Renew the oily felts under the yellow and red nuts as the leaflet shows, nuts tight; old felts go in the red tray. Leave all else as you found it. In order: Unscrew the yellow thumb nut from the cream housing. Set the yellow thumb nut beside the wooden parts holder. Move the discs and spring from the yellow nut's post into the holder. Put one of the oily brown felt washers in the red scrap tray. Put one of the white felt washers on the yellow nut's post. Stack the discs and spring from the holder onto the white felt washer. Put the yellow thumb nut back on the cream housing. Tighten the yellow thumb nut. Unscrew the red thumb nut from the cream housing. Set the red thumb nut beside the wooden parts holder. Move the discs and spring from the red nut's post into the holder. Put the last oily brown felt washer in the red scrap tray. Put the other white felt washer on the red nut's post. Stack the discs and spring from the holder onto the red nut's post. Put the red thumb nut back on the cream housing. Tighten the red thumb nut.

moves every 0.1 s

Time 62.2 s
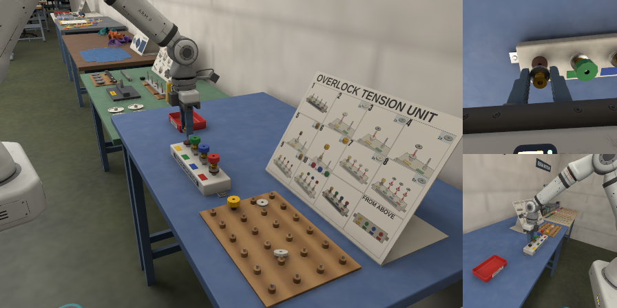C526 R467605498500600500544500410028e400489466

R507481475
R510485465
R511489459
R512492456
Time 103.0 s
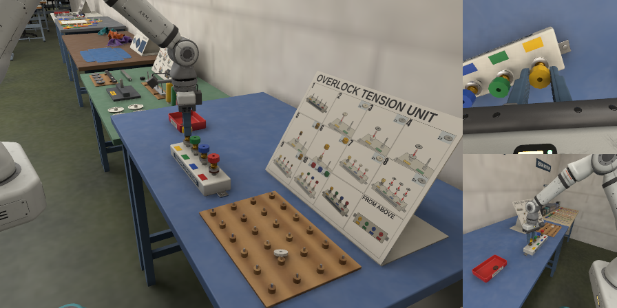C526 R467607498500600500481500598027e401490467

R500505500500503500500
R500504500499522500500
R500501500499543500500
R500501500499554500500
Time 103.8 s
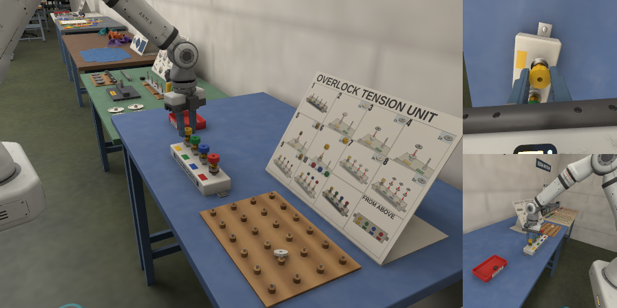C526 R467608498500600501582499557027e401490467

R500501500499556501500
R500501500499555501500
R500501500499555501500
R500501500499555501500
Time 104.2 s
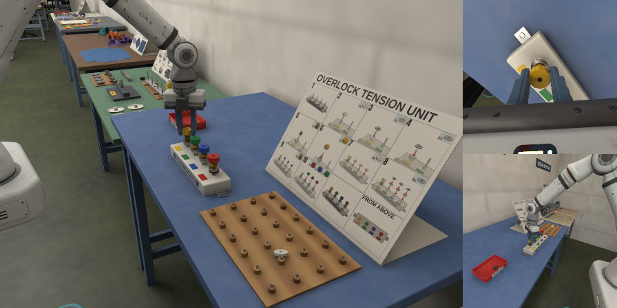C526 R467608498500600501598500478027e401490467

R500501500499555501500
R500501500499555501500
R500501500499555500500
R500501500499556500500
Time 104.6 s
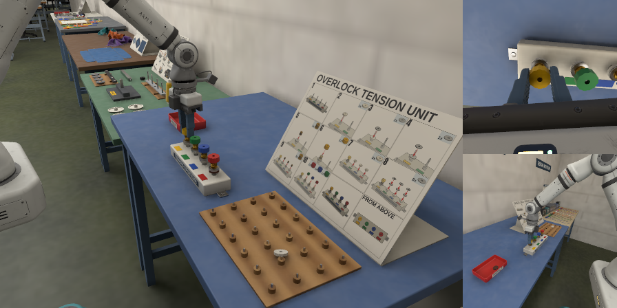C526 R466608498500600500550500414027e401491467

R500501500499556500500
R500501500499555500500
R500501500499555500500
R500501500499555500500
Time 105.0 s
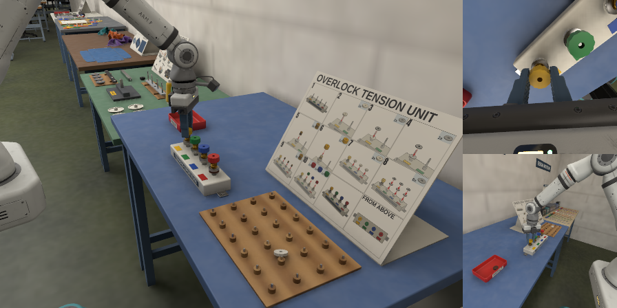C526 R466608498500600500470500405027e401490467

R500501500499555500500
R500501500499555500500
R500501500499555501500
R500501500499555501500
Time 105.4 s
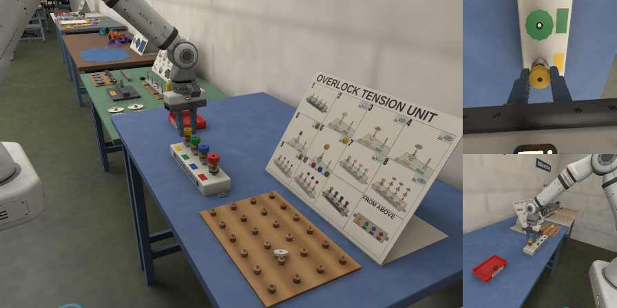C526 R467608498500600500409501458027e401490467

R500501500499555501500
R500501500499555501500
R500501500499555501500
R500501500499555500500
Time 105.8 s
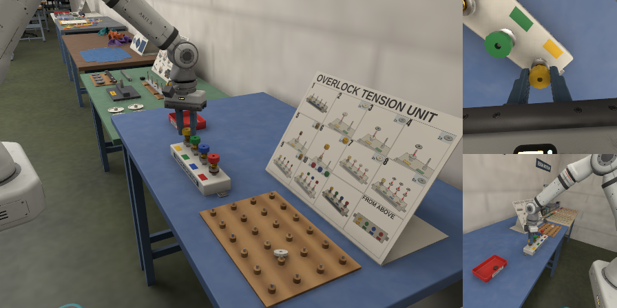C526 R467608498500600500404500529027e401491467

R500501500499551500500
R500501500500532500500
R500501500500512500500
hold
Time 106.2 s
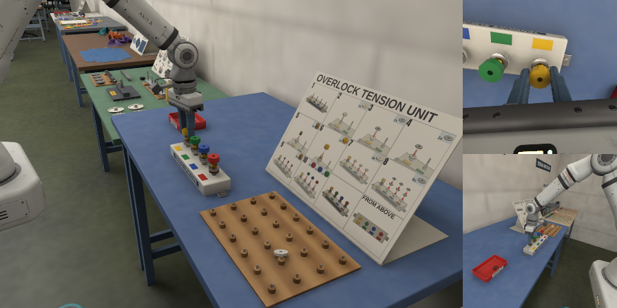C526 R467608498500600500437500578027e401491467

hold
R500501500500499500515
R500501500500495500511
R500501500500477500500
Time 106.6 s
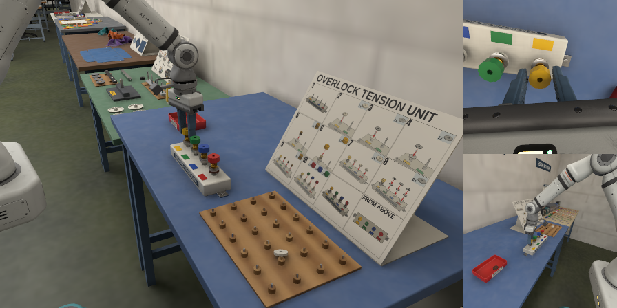C526 R467609498500600500432500573038e401491467

R500500500500458500500
R499499499500449500500
R499499500500447501500
R500499500500447501500
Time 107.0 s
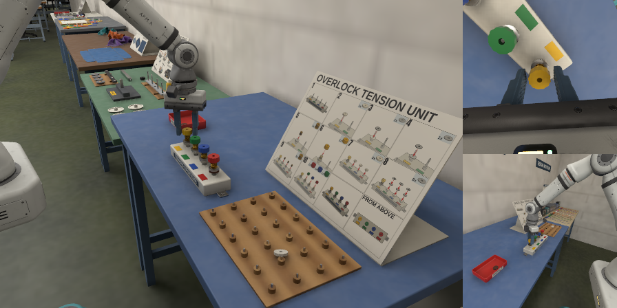C526 R466608498500600500400500507038e401491467

R500500500501447500500
R500500500501448500500
R500500500500448500500
R500500500500447500500
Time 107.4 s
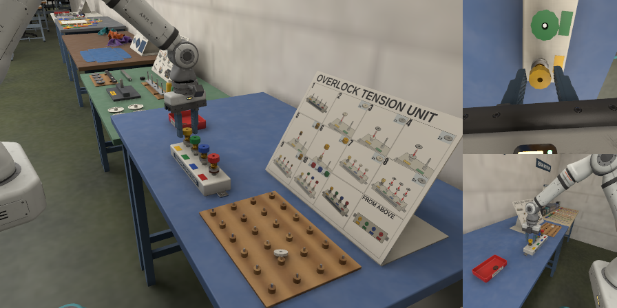C526 R467609498500600500425500434038e401491467

R500500500500447500500
R500499499501447500500
R500499500501447501500
R500500500500448501500
